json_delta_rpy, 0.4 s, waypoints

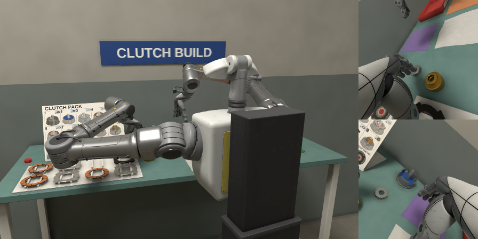R 562 16 213, 0 0 -100, 100 0 0, 104, tips 9 -10 133, 25 112 135, 7 113 135, -11 113 131. L 548 264 111, 0 0 -100, -61 79 0, 104, tips 7 26 126, 25 -127 125, 7 -129 125, -12 -129 121. Base. Camera -757 542 564, 90 -36 -25, -37 -93 0

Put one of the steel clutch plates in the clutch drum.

{"right": {"position": {"x": -0.4, "y": -0.2, "z": 0.2}, "rotation": {"roll": 0.0, "pitch": -0.1, "yaw": 0.0}}, "left": {"position": {"x": -106.4, "y": 67.0, "z": -35.0}, "rotation": {"roll": 0.2, "pitch": 0.8, "yaw": 0.0}, "thumb": {"thumb_x": -0.3, "thumb_y": -0.6, "thumb_z": 0.1}, "index": {"index_x": 0.0, "index_y": 0.5, "index_z": 0.7}, "middle": {"middle_x": 0.0, "middle_y": 0.0, "middle_z": -0.1}}}
